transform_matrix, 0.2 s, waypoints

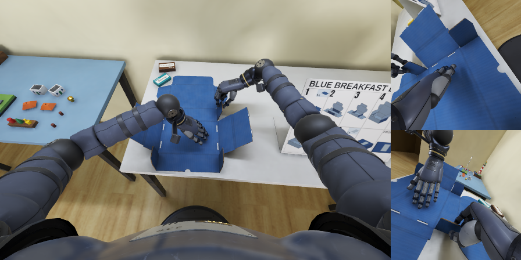R 603 -127 62, -18 21 -96, 15 97 18, 2, tips 15 33 124, 16 58 126, 6 43 74, -10 40 66, -22 39 60. L 453 44 25, 1 35 -94, -16 93 34, 30, tips 56 -104 74, 26 -143 97, 4 -155 99, -17 -145 97, -40 -123 85. Base. Head -1 58. Camera 117 -1 636, 53 -1 -85, -2 -100 0
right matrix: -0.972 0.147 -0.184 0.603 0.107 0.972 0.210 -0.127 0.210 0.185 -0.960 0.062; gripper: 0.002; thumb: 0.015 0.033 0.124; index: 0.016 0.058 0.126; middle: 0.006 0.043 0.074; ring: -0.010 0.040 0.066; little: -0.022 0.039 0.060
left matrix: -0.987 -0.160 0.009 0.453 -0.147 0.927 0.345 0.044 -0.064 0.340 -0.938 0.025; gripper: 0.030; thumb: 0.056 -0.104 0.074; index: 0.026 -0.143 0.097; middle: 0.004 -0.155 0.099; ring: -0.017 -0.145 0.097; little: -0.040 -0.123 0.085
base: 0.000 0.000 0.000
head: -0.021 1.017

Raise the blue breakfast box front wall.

right matrix: -0.984 0.135 -0.116 0.593 0.121 0.985 0.125 -0.121 0.131 0.109 -0.985 0.069; gripper: 0.000; thumb: 0.015 0.037 0.124; index: 0.016 0.053 0.126; middle: 0.006 0.043 0.075; little: -0.021 0.039 0.060
left matrix: -0.987 -0.161 -0.013 0.452 -0.152 0.904 0.400 0.049 -0.053 0.396 -0.917 0.017; gripper: 0.015; index: 0.027 -0.143 0.097; middle: 0.002 -0.143 0.112
